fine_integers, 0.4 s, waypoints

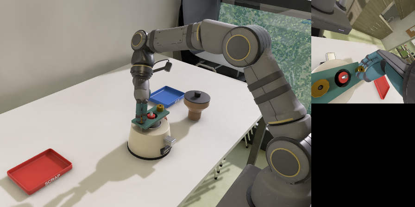R 470 35 875, -1 0 -100, -54 84 0, 15, tips 13 26 104, 19 53 105, 5 55 105. Base. Camera 27 594 1334, 50 -71 -50, -79 -61 6
46991,3500,87547,8836,-30086,21,1530,1289,2618,10380,1914,5346,10490,452,5471,10470,0,0,0

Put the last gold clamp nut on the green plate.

46823,3686,87524,-6262,-30720,-7,33,1426,4232,9784,1809,4642,10285,450,4622,10142,0,5,-2
